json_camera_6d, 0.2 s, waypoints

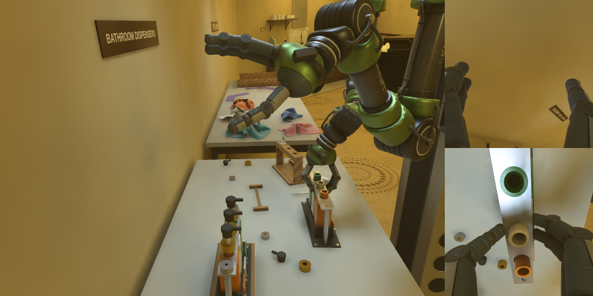R 320 128 1008, 10 92 37, 99 -5 -13, 32, tips 0 -26 145, 12 24 146, -12 24 146. L 5 -99 465, -97 21 -12, 24 91 -35, 126, tips 0 75 145, 12 -74 147, -12 -74 147. Base. Camera 653, -7 -93 -37
{"right": {"position": [0.320, 0.128, 1.008], "rotation": [0.098, -0.379, 0.920, 0.990, -0.054, -0.128], "gripper": 0.032, "thumb": [0.000, -0.026, 0.145], "index": [0.012, 0.024, 0.146], "middle": [-0.012, 0.024, 0.146]}, "left": {"position": [0.005, -0.099, 0.465], "rotation": [-0.040, 0.368, 0.929, 0.239, 0.906, -0.349], "gripper": 0.126, "thumb": [0.000, 0.075, 0.145], "index": [0.012, -0.074, 0.147], "middle": [-0.012, -0.074, 0.147]}, "base": [0.000, 0.000, 0.000]}

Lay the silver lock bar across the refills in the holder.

{"right": {"position": [0.321, 0.131, 1.009], "rotation": [0.099, -0.379, 0.920, 0.990, -0.053, -0.128], "gripper": 0.018, "thumb": [0.000, -0.008, 0.139], "index": [0.012, 0.008, 0.141], "middle": [-0.012, 0.008, 0.141]}, "left": {"position": [0.005, -0.099, 0.465], "rotation": [-0.039, 0.370, 0.928, 0.239, 0.905, -0.351], "gripper": 0.126, "thumb": [0.000, 0.075, 0.145], "index": [0.012, -0.074, 0.147], "middle": [-0.012, -0.074, 0.147]}, "base": [0.000, 0.000, 0.000]}
